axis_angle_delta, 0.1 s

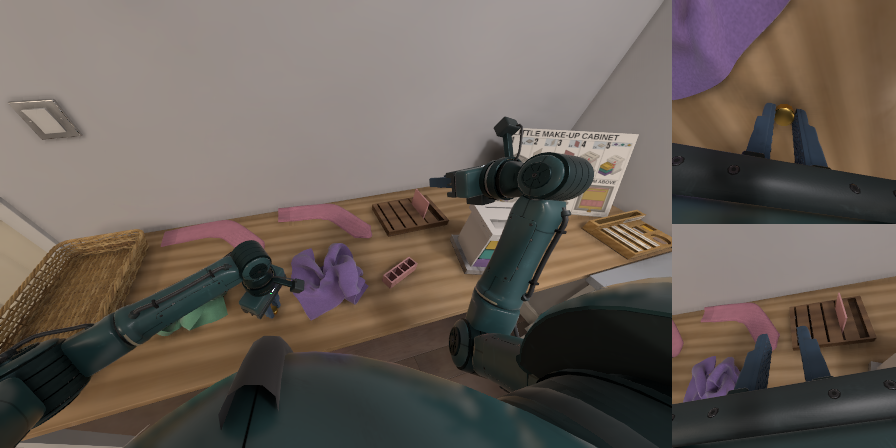R 464 -364 306, 84 7 -54, 8 -100 0, 29. L 408 69 24, 0 -1 -100, -80 59 0, 20. Base. Head -15 44. Camera 109 -21 587, 70 -19 -69, -26 -97 0

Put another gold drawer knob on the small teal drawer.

left position: 0.0 0.0 0.9; gripper: 0.0
base: 0.0 0.0 0.0
head: 0.1 0.0
